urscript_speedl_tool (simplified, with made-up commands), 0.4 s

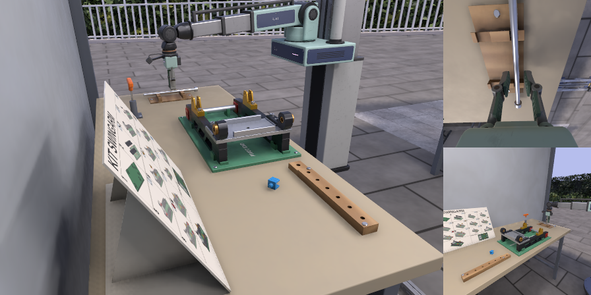R -239 382 1506, 0 100 0, -32 0 95, 29. Base. Camera 1237, -1 43 91, 100 3 0

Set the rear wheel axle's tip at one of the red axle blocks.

speedl(in_tool([-0.001, -0.001, 0.038, 0.00, 0.00, 0.00]), a=5)
rq_move(179)
set_base([0.000, 0.000, 0.000])
